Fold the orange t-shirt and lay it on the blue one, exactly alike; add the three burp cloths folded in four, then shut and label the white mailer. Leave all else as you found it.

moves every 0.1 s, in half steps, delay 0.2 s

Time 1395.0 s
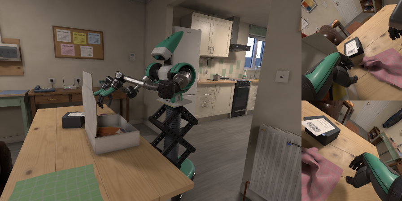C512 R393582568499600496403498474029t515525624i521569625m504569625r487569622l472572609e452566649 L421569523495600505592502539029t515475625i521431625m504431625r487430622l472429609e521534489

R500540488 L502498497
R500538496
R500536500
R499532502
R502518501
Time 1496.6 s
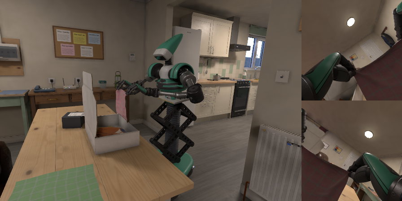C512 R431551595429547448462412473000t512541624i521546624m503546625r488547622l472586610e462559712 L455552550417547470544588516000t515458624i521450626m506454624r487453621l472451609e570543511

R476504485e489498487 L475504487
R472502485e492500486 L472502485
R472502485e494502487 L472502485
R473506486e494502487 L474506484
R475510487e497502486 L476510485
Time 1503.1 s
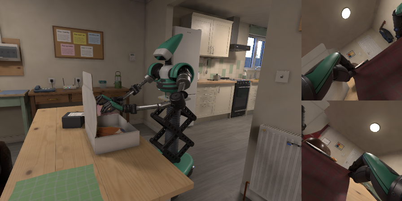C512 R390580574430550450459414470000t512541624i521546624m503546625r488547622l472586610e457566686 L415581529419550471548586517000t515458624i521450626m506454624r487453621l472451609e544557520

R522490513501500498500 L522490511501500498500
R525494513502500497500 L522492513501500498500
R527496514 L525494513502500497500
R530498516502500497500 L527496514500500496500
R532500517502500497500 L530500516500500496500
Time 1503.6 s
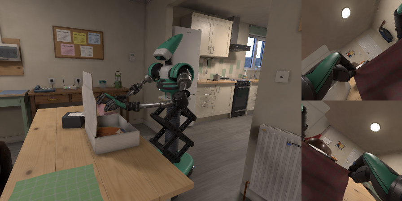C512 R396578577431552450458415469000t512541624i521546624m503546625r488547622l472586610e458565692 L421578532420552471549585518000t515458624i521450626m506454624r487453621l472451609e548555518

R532502517502500497500 L531504519502500497500
R531506519502500497500 L532506517502500497500
R530508516502500497500 L532508517500500496500
R528514515504500498500e504498516 L530512516500500496500
R528518515504500498500e502498515 L527518517502500497500
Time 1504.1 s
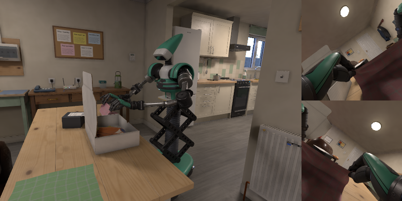C512 R405579582432555451455417468000t512541624i521547624m503546625r488547622l472586610e460565697 L429579536422556472552583519000t515458624i521450626m506454625r487453621l472451609e553554516

R527520514503500495500 L527522514502500497500e511498497
R524524515 L525524513502500497500
R525522513502500497500 L522522513500500496500
R523524512502500497500 L523522512500500496500
R519522511502500497500 L520522510502500497500
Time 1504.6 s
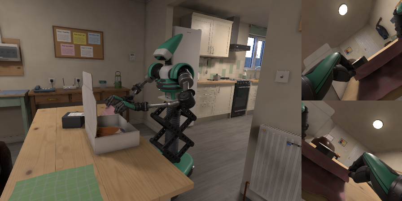C512 R412584585434558453453419466000t512541624i521547624m503546625r488547622l472586610e462565702 L436584540424558473555581520000t515458624i521450626m506454625r487453621l472451609e558554516

R517522510502500497500 L517522510502500497500
R516522508 L515522509
R515522507 L513522506
R510520506 L511520505
R509518505 L509518505
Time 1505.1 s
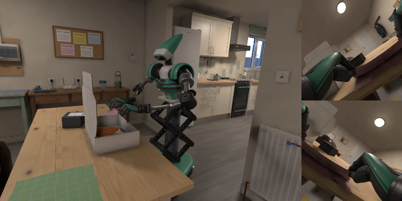C512 R417591588436561454450421465000t512541624i521547624m503546625r488547622l472586610e464567704 L442591543425561473557579521000t515458624i522450626m506454625r487453621l472451609e560555516

R505510503 L505510503
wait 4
R500500500 L500500500
hold
R500502500 L500502500
R500502500 L500502500
R500502500 L500502500
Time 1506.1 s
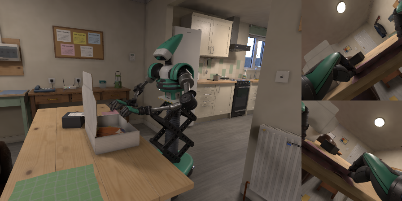C512 R419594589436561454450421465000t512541624i521547624m503546625r488547622l472586610e466568704 L443594544425561473558579521000t515458624i522450626m506454625r487453621l472451609e561557517

R500502500 L500502500
R500502500
R500502500 L500502500
hold
R502502501 L502502501
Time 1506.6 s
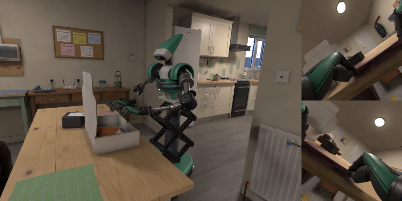C512 R419595589436561454450421465000t512541624i521547624m503546625r488547622l472586610e466568704 L443595544425561473557579521000t515458624i522450626m506454625r487453621l472451609e561557517

R503502502 L503502502
R505502503 L507502504
R507502504 L507502504
R509502505 L507502504
R509502505 L509500505
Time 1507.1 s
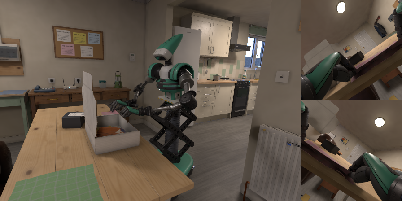C512 R419596589436561454450421465000t512541624i521547624m503546625r488547622l472586610e466569704 L444596544425561473558579521000t515458624i522450626m506454625r487453621l472451609e561557518

R509500505 L509500505
R507500504 L507502504
R505502503 L506502501
hold
L502500501
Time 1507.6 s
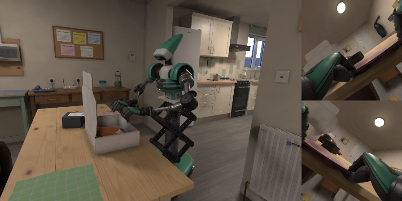C512 R421596591436561454450421465000t512541624i521547624m503546625r488547622l472586610e467569706 L446596545425561473558579521000t515458624i522450626m506454625r487453621l472451609e562558518

hold
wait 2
L498500499
L495500497
L491500495
R502502501 L490500494
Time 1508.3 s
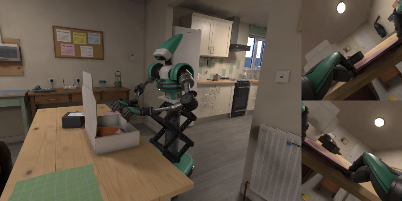C512 R422597591436561454450421465000t512541624i521547624m503546625r488547622l472586610e467569706 L446597545425561473558579521000t515458624i522450626m506454625r487453621l472451609e563558518

L491502495
R500504500
L498504499
hold
R500502500 L500502500501500498500
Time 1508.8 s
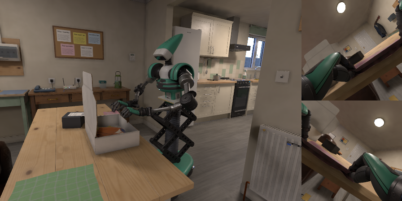C512 R422597591436561454450421465000t512541624i521547624m503547625r488547622l472586610e468569706 L444597544425561473557579521000t515458624i522450626m506454625r487453621l472451609e562558518

hold
hold
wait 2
R502502501 L503500502
R503502502 L507502504
R505502503 L509502505
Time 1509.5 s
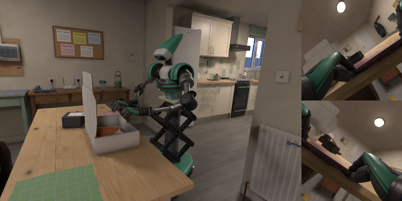C512 R422597591436561454450421465000t512541624i521547624m503547625r488547622l472586610e468569706 L444597544426561473558579521000t515457624i522450626m506454625r487453621l472451609e562558518

R507500504 L510502506
R509502505 L512502507
R510502503 L513502506
R510502503 L513502506
R509502505 L513502506
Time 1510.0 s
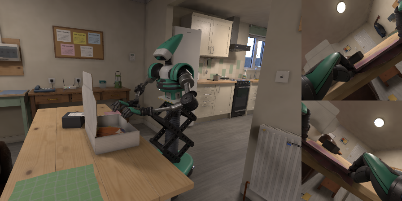C512 R424597592436561454450421465000t512541624i521547624m503547625r488547622l472586610e468569707 L447597546426561474558579521000t515457624i522450626m506454625r487453621l472451609e563558518

R507500504 L512502507
R505500503 L509500505
L503500502
hold
hold
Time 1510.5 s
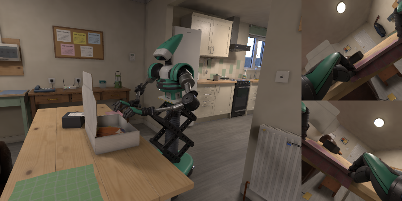C512 R426597593436561454450421465000t512541624i521547624m503547625r488547622l472586610e469569708 L450597547426562474558579521000t515457624i522450626m506454625r487453621l472451609e565558518

hold
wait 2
R503498502
R506498501
R507498504
R509498505
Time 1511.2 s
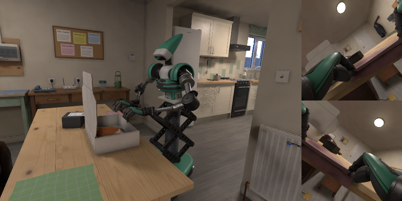C512 R426597593436561454450421465000t512541624i521547624m503547625r488547622l472586610e469569708 L450597547426562474558579521000t515457624i522450626m506454625r487453621l472451609e565558518

R507498504
R505500503
R502500501
hold
hold
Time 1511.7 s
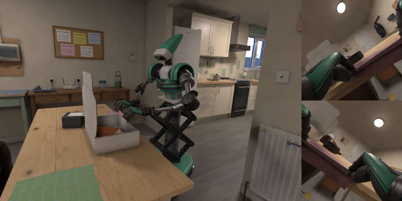C512 R428597594436561454450421465000t512541624i521547624m503547625r488547622l472586610e470569709 L450597547426562474558579521000t515457624i522450626m506454625r487453621l472451609e565558518

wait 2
Le488488493
Le474474484
Le469468481
Le470468484
Le469468486
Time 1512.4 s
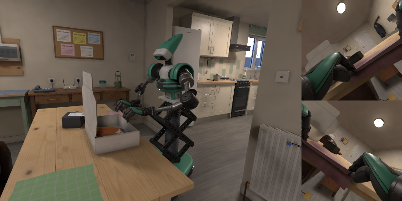C512 R428597594436561454450421465000t512541624i521547624m503547625r488547622l472586610e470569709 L450597547426561474558579521000t515458624i522450626m506454625r487453621l472451609e562555516

Le466468486
Le465468488
L500500500e464466490
Rt507532483i497482491m502491495r500501500 Lt504468482i497522489m499509495r500499501l500499500e469470493
Rt504514494i500501500m501503500r499511502 L501498498t502484492i499509496m499497499r500490502l498492501
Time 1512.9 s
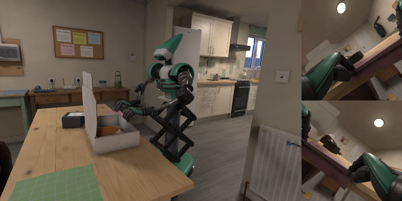C512 R428597594436561454450421465000t512541624i521547624m503547625r488547622l472586610e470569709 L450597547425561474558579521000t515458624i522450626m506454625r487453621l472451609e553546512

R500498500t503487501i501522503m500521502r499526502 Lt500508499i500487501m499481502r498479501l498480501
Rt503471502i501535502m499530499r498534499 Lt499523501i501475501m498473501r499476501l500474500
Rt504465501i500536499m499528499r499523499l500501499 Lt499528501i499478499m498474501r501484499
Rt501476500i498521498m500514498r500510499 Lt499521501i499484498r502491499
Rt500491499i499508499m499507499r502506499 Lt500508500i499495499r501494499l501496499
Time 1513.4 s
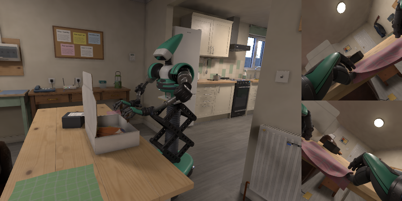C512 R428596594436561454450421465030t515525625i522570627m505572627r486575623l472586610e470569709 L450597547426561474558579521020t515469624i522434627m505434626r486432623l471430610e549542512

Rm500503499 Lt500501500m500499500
Rr501504499
Rl500499500 Lt500499500
L498498499
R498496499
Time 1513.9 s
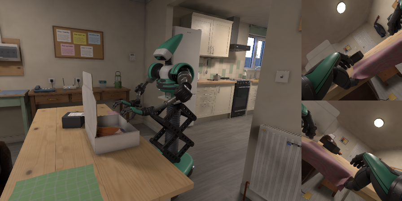C512 R428596594436561454450421465059t515510624i521584626m504583625r488584622l472587609e470569709 L450597547426562474558579521043t515482624i521425626m504425625r487424622l472423609e550542512

R498494499 L497496501
R499494497 L497494501
R501494498 L500492500
R503494502 L503494502
R505496503 L505494503
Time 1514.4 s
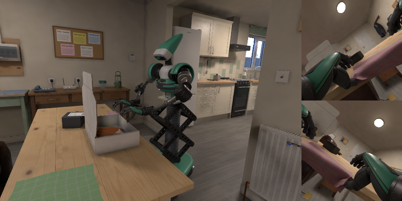C512 R427596593436561454450421465059t515510624i521584626m504584625r488584622l472585609e469569709 L449596547426562474558579521042t515482624i521425626m504425625r487424622l472423609e549542512

R509496505 L507494504
R511494505 L510494506
R513494506 L514496508
R515496507 L514496508e501496498
R516498508 L515498509
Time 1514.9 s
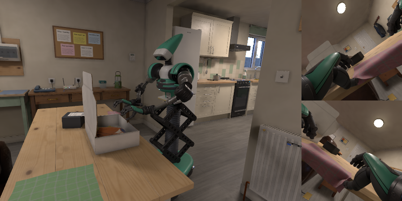C512 R429594594436561454450421465059t515510624i521584626m504584625r488584622l472585609e470568710 L451595548426561474558579521042t515482624i521425626m504425625r487424622l472423609e551542511

R518500509 L515498509
R517500510 L517500510
R516504508 L517498506
R517514499498500503500 L522490495499504497500
R517520491495500509500 L526482483500508496500
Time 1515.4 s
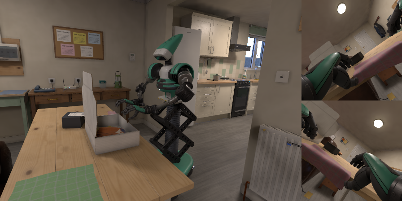C512 R434594597436561454450421465059t515510624i521584626m504584625r488584622l472585609e471568712 L455594550426562474558579521042t515482624i521425626m504425625r487424622l472423609e552542511

R516522489494500510500 L529478480502510497500
R515522486495500509500 L527474474503512495500
R516516474496500507500e504518470 L522466464501516491500
R515510464497502505500 L518462455501518487500
R515508460498502503500 L516460451503520488500
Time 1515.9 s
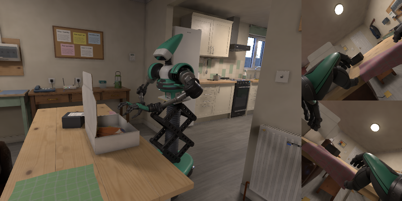C512 R438599594431554452456416468059t515510624i521584626m504584625r488584622l472585609e474572709 L462589545427565481563576516042t515482624i521425626m504425625r487424622l472423609e564535508

R517508461498502503500 L517460449503522488500
R517506461496502502500 L516458451501522487500
R517506461496502502500 L517458452501522487500
R517508461498500503500 L517460452501522487500
R515508464498500503500 L515462455503520488500
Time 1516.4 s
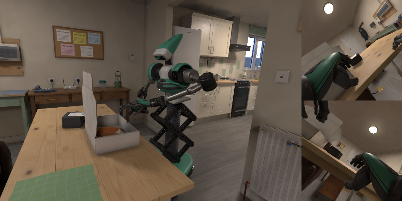C512 R442601583429551451458414472059t515510624i521584626m504584625r488584622l472585609e477579698 L467578532433574495574567503042t515482624i521425626m504425625r487424622l472423609e587523510

R510504471498502503500 L513470463502516489500
R509504477e505506484 L509478470501512491500e521512512
R509504482499500502500e499504478 L507482476501510491500
R508504484 L505480480501510494500
R505500489 L505486489
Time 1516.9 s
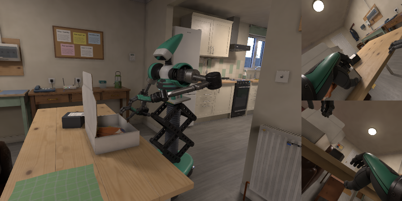C512 R445603574427548451460412473059t515510624i521584626m504584625r488584622l472585609e479582688 L471571522441581505580559492042t515482624i521425626m504425625r487424622l472423609e598521515

L500494496500502500500
hold
hold
hold
B499501496
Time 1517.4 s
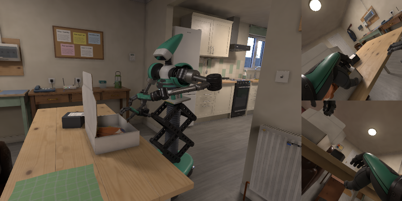C512 R446603573427547451461412473059t515510624i521584626m504584625r488584622l472585609e479583686 L471568520443582507581557489042t515482624i521425626m504425625r487424622l472423609e599524516

B498502490
B497504483
B496506476
B495508469
B494509463
B494510457
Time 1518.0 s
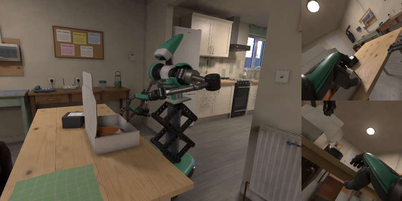C512 R445603577424547455459412475059t515510624i521584626m504584625r488584622l472585609e484583688 L468568523443582510581557485042t515482624i521425626m504425625r487424622l472423609e595524513

B493511451
B492513446
B491514441
B490515436
B489517432
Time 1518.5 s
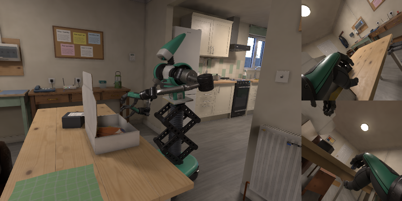C512 R442603592418548468456412483059t515510624i521584626m504584625r488584622l472585609e500583695 L455568535446582519577557472042t515482624i521425626m504425625r487424622l472423609e580524503

B489518428
B489518425
B489519422
B488520420
B488520418
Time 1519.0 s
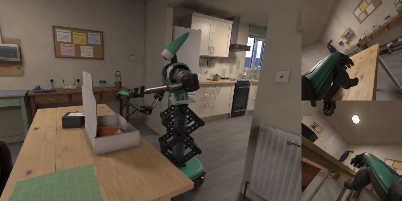C512 R444603615412547491453412495059t515510624i521584626m504584625r488584622l472585609e526583700 L442568557453582533567557453042t515482624i521425626m504425625r487424622l472423609e553524493

B488520417
B488520416
B488520416
B488520416
B488520418
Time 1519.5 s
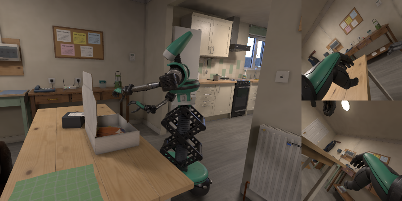C512 R453603642414547519454412510059t515510624i521584626m504584625r488584622l472585609e558583696 L433568587466582546549557434042t515482624i521425626m504425625r487424622l472423609e520524492

B488520420
B488519422
B488518424
B489518427
B490517431
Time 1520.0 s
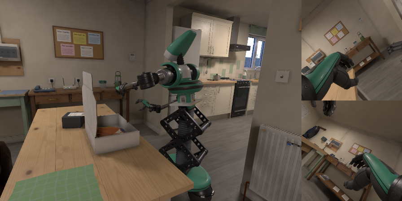C512 R470603663424547544459412523059t515510624i521584626m504584625r488584622l472585609e587583683 L435568617481582554526557422042t515482624i521425626m504425625r487424622l472423609e487523500

B491516436
L500500500 B491514441
B491513445
B492511451
B493510457
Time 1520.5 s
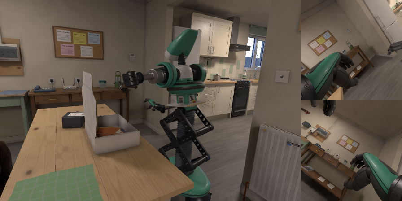C512 R489603677438547562466412533059t515510624i521584626m504584625r488584622l472585609e606583666 L442569641496582557506557418042t515482624i521425626m504425625r487424622l472423609e464523515

B494509463
B495508468
B497506475
B498504482
B498502489
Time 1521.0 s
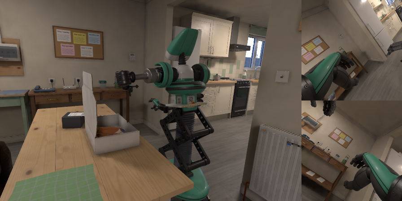C512 R502603682448547571472412538059t515510624i521584626m504584625r488584622l472585609e616583654 L451568654505582557493557418042t515482624i521425626m504425625r487424622l472423609e452524526

hold
hold
hold
hold
hold
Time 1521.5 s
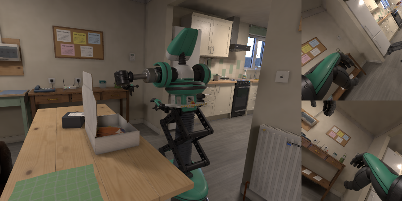C512 R505603683451547573473412539059t515510624i521584626m504584625r488584622l472585609e619583650 L453568657507582557490557419042t515482624i521425626m504425625r487424622l472423609e449524529

hold
L499500502
L497502505500498500500
L497504510
L495504511498498499500
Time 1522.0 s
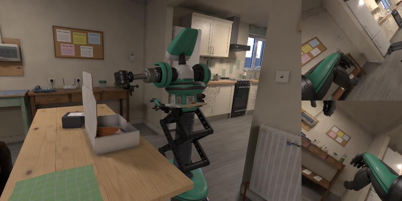C512 R505603683451547573473412539059t515510624i521584626m504584625r488584622l472585609e619583650 L453569658507582557490557419042t515482624i521425626m504425625r487424622l472423609e449524530

L495506516499496497500
L496508519499496497500
L498510522499496497500
L498512527500494496500
L502516532500494493500
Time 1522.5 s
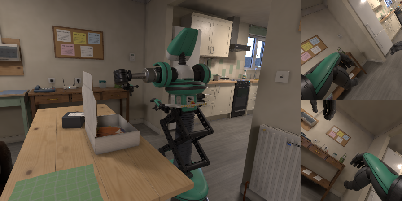C512 R505603683451547573473412539059t515510624i521584626m504584625r488584622l472585609e618583650 L452570662507582557493557418042t515482624i521425626m504425625r487424622l472423609e447522534

Re500500500 L506518536501494491500e485502540
L509522538502492489500e486512543
L515532544501490487500e486522550
L519534546502488485500e488526551
L523536547501488482500e491530550
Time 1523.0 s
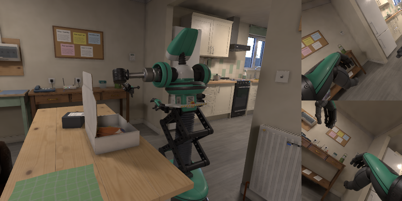C512 R505603683451547573473412539059t515510624i521584626m504584625r488584622l472585609e618583650 L453575672510581557504557418042t515482624i521425626m504425625r487424622l472423609e443521544

L529540545501486479500e495540551
L531548542500482477500e500550547
L531556538499480474500e506558544
L531564533496476472500e514568539
L531570526494472468500e520574533
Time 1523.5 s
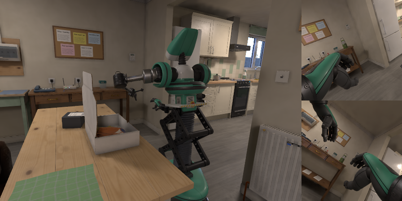C512 R505603683451548573473412539059t515510624i521584626m504584625r488584622l472585609e618583650 L461587684518578559526554420042t515482624i521425626m504425625r487424622l472423609e441531558

L532580517491470464500e528580524
L529588506490468463500e536584515
L527596493485464463500e544584505
L526604481481460463500e552584499
L516604474480458464500e562582491
